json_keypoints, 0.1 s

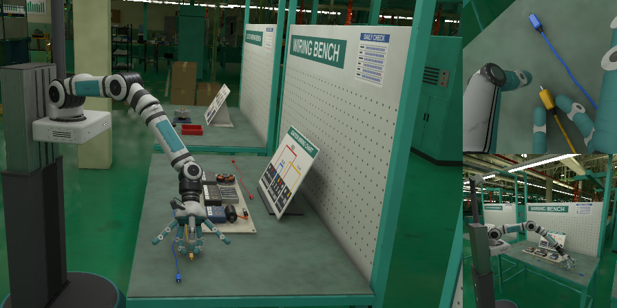R 679 -492 856, 16 -65 -75, -18 72 -67, 43, tips 0 -29 146, 111 -36 131, 17 24 147, -18 24 147, -111 -36 131. Base. Camera 895 -1758 1531, -8 96 -27, 99 10 6
{"arm": {"points": [659.7, -414.7, 945.9, 684.6, -515.1, 877.3, 673.2, -469.3, 835.3], "thumb": [0.0, -29.5, 146.5], "index": [111.4, -36.1, 130.6], "middle": [17.4, 23.9, 146.6], "ring": [-17.5, 23.9, 146.6], "little": [-111.4, -36.1, 130.6]}, "base": [0.0, 0.0, 0.000]}

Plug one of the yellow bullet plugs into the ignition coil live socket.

{"arm": {"points": [659.6, -415.6, 941.5, 684.7, -516.2, 873.2, 673.2, -470.4, 831.0], "thumb": [0.0, -29.7, 146.5], "index": [113.6, -36.8, 128.3], "middle": [18.1, 24.1, 146.2], "ring": [-18.1, 24.1, 146.2], "little": [-113.6, -36.8, 128.3]}}
